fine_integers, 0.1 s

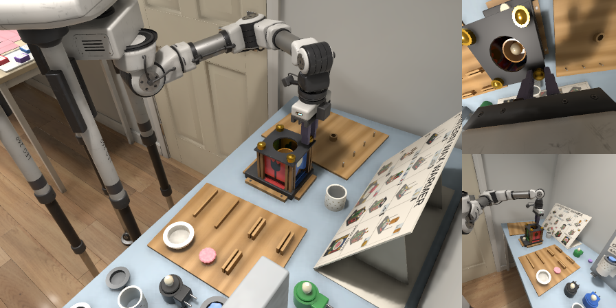R 708 -115 147, 0 0 -100, 54 84 0, 21. Base. Camera 647 -860 754, -15 73 -66, 99 13 -8
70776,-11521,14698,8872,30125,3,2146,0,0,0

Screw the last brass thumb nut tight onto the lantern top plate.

70863,-11455,14597,12068,28939,-37,3344,5,10,3
